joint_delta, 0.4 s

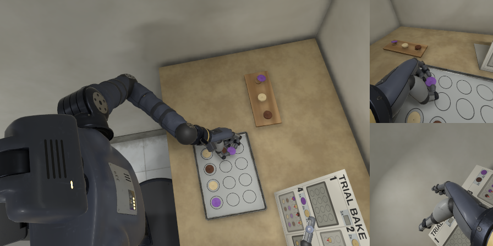R joints 6 38 -12 131 -28 -41 149, 556 -246 370, 81 56 17, 55 -83 11, 96, tips 15 -12 123, 21 106 124, 4 106 125, -13 107 122, -28 104 102. L joints 14 40 -52 124 -2 -68 104, 452 101 42, 22 -50 -84, -89 -45 3, 14, tips 17 -26 106, 18 -65 108, 6 -44 69, -10 -41 61, -21 -40 56. Torso joints 767. Camera 320 -185 1091, -1 40 -92, 95 -27 -12

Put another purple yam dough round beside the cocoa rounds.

L476450445491419475483497t500499499i501503499m500500500r500500500l500500500
